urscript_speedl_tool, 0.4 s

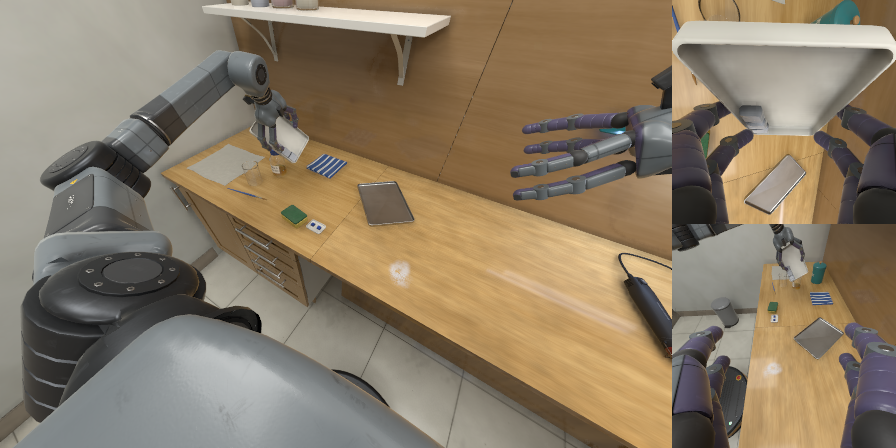R 356 229 364, -70 53 48, 56 0 83, 151, tips 22 -87 176, 22 87 176, -22 87 176, -22 -87 176. L -201 412 820, 11 88 46, 45 -46 77, 125, tips 22 72 175, 22 -73 174, -22 -52 176, -22 52 176. Camera 674, 0 75 66, 100 0 0

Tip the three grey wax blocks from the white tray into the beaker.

speedl(in_tool([0.000, 0.000, 0.000, 0.00, 0.00, 0.00]), a=5) # right
rq_move(0) # right
set_thumb([0.000, 0.000, 0.000]) # right
set_index([0.000, 0.000, 0.000]) # right
set_middle([0.000, 0.000, 0.000]) # right
set_ring([0.000, 0.000, 0.000]) # right
speedl(in_tool([0.260, -0.021, 0.042, 0.16, 0.54, -0.48]), a=5) # left
rq_move(71) # left
set_thumb([0.000, -0.022, 0.001]) # left
set_index([0.000, 0.038, 0.000]) # left
set_middle([0.000, 0.036, -0.003]) # left
set_ring([0.000, -0.035, -0.003]) # left
